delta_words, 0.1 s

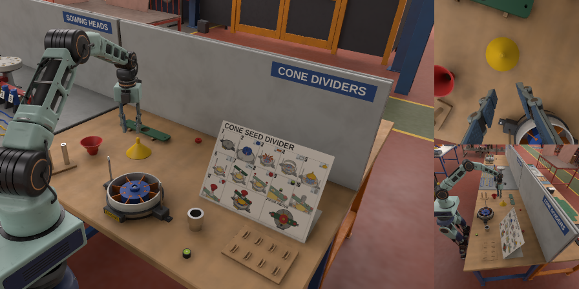R -315 697 1265, 1 100 -1, 100 -1 -2, 42. Base. Camera 1714, 3 52 86, 100 -5 0

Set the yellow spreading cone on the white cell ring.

R right 6 down 19 away 48 tipaway 1 cw 2 B500500500
